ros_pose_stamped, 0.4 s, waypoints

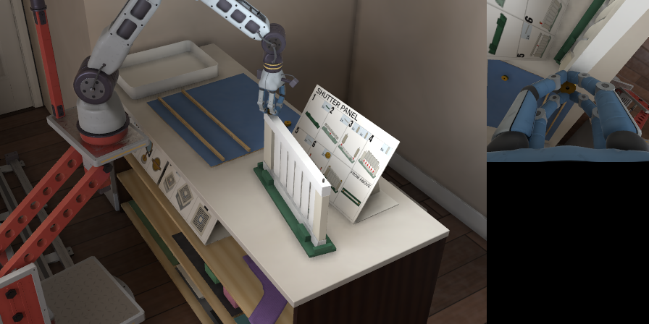R 662 -363 267, -1 0 -100, -94 -35 1, 0, tips 19 -6 146, 18 5 145, -18 7 147, -18 -4 145. Base. Camera -586 -1760 1404, 51 63 -58, 78 -63 0
pose: {position: {x: 0.6618, y: -0.3632, z: 0.2666}, orientation: {x: 0.821, y: -0.571, z: -0.003, w: 0.001}}
gripper: {position: 0.0000}
thumb: {thumb_x: 0.0192, thumb_y: -0.0060, thumb_z: 0.1462}
index: {index_x: 0.0184, index_y: 0.0047, index_z: 0.1450}
middle: {middle_x: -0.0184, middle_y: 0.0072, middle_z: 0.1467}
ring: {ring_x: -0.0184, ring_y: -0.0036, ring_z: 0.1454}
base: {forward: 0.0000, left: 0.0000, turn_left: 0.000}

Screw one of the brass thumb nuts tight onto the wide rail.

pose: {position: {x: 0.6621, y: -0.3628, z: 0.2665}, orientation: {x: 0.750, y: -0.661, z: -0.003, w: 0.001}}
thumb: {thumb_x: 0.0186, thumb_y: 0.0046, thumb_z: 0.1412}
index: {index_x: 0.0184, index_y: -0.0074, index_z: 0.1390}
middle: {middle_x: -0.0184, middle_y: -0.0099, middle_z: 0.1386}
ring: {ring_x: -0.0184, ring_y: 0.0094, ring_z: 0.1387}
base: {forward: 0.0000, left: 0.0002, turn_left: 0.000}
